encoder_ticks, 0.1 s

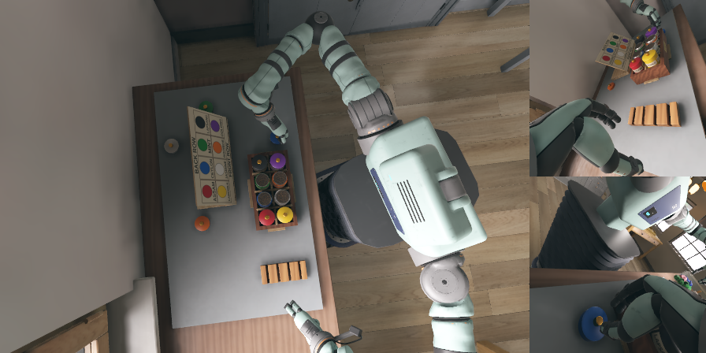R joints -1 81 18 125 153 -104 -43, 321 -326 70, 0 1 -100, -31 95 1, 24, tips 13 21 105, 18 58 105, 3 58 105. L joints 86 92 -59 124 125 -63 9, 469 201 165, 0 1 -100, -50 87 0, 59, tips 13 -3 105, 18 -75 105, 3 -75 105. Torso joints 142. Base. Camera 469 -70 1105, -5 -13 -99, -93 38 0
2036,2975,2253,3468,3790,861,1559,24,13,21,105,18,58,105,3,58,105,3023,3094,1382,3455,3468,1332,2149,59,13,-3,105,18,-75,105,3,-75,105,142,0,0,2048

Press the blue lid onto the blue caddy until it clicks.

2035,2960,2235,3461,3768,861,1546,24,13,21,105,18,58,105,3,58,105,3023,3094,1382,3454,3468,1332,2149,59,13,-3,104,17,-75,105,3,-75,105,141,0,0,2048
